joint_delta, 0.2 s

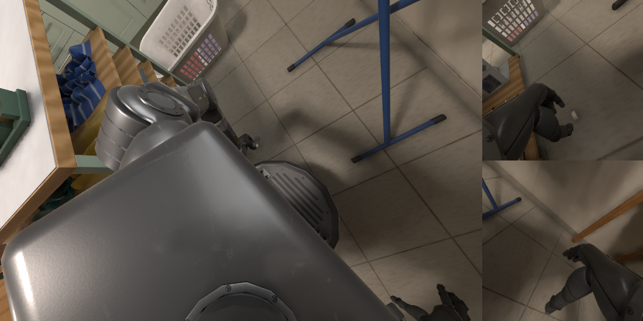R joints -39 14 24 127 20 -28 14, 213 -398 348, -4 -4 -100, 96 -30 -2, 96, tips 15 -12 123, 21 106 124, 4 106 125, -13 107 122, -28 104 102. L joints 42 41 -120 73 -12 -57 -162, 151 361 95, 2 -23 -97, -28 -93 22, 23, tips 15 -20 124, 15 -73 126, 6 -44 74, -10 -40 66, -21 -39 60. Torso joints 5. Base. Head 50 66. Camera 265 46 977, -24 31 -92, 66 -64 -39

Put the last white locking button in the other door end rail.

R500500500499500500500500t500500500i500500500r500500500 L467425508358508542510499t500499500i500500500m500499500r500500500l500500500 B500500500 E499499
